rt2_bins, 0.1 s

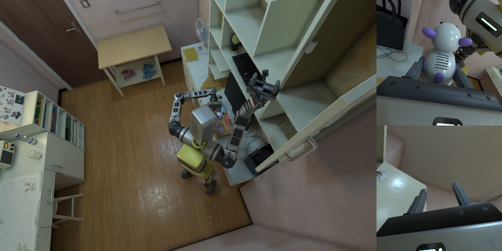R 142 -213 1159, -37 1 93, -6 100 -3, 64. L 356 41 359, -74 -60 -32, -67 68 28, 68. Base. Camera -306 -248 1632, 33 31 -89, 56 -83 -8

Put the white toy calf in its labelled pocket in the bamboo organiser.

0 127 109 133 134 127 142 107 132 123 110 132 115 129 116 128 128 128
